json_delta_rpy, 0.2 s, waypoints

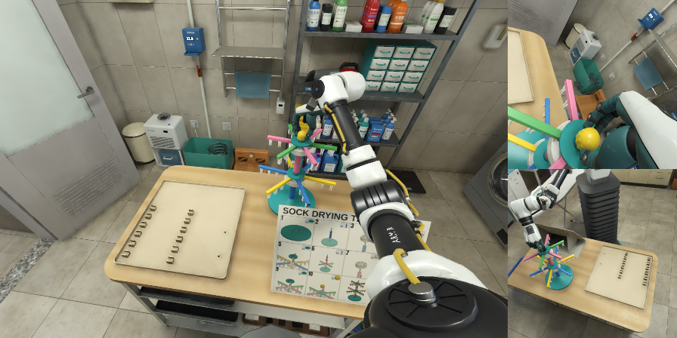R 545 -518 362, 0 0 -100, 100 10 0, 23, tips 13 28 124, 24 65 125, 6 66 125, -10 40 62, -21 40 56. Base. Head -30 42. Camera 65 -48 790, 64 -37 -67, -50 -87 0

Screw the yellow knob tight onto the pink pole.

{"arm": {"position": {"x": 0.3, "y": -0.6, "z": 0.6}, "rotation": {"roll": 0.0, "pitch": 0.0, "yaw": -8.3}, "grip": 0.09, "thumb": {"thumb_x": 5.4, "thumb_y": 31.7, "thumb_z": -12.6}, "index": {"index_x": -2.7, "index_y": -15.8, "index_z": -5.5}, "middle": {"middle_x": -0.3, "middle_y": -14.3, "middle_z": -5.7}, "ring": {"ring_x": 0.0, "ring_y": 0.0, "ring_z": -3.0}, "little": {"little_x": 0.0, "little_y": -0.1, "little_z": -1.9}}, "base": {"forward": 0.1, "left": 0.1, "turn_left": 0.0}}
